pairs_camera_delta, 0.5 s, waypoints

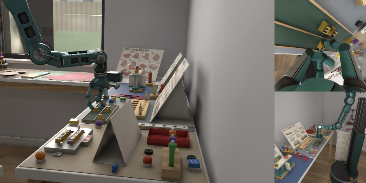R -193 75 1294, -9 97 -23, -9 -24 -97, 32, tips 0 30 107, 19 11 152, -19 11 153. Base. Camera 372, 4 -98 -20

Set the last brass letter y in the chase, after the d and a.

position x=+0 y=+0 z=+0 rotation rx=+0.1 ry=+0.0 rz=-0.1 grip=-20 thumb thumb_x=+0 thumb_y=+0 thumb_z=-1 index index_x=-10 index_y=-6 index_z=+0 middle middle_x=+12 middle_y=-7 middle_z=-1
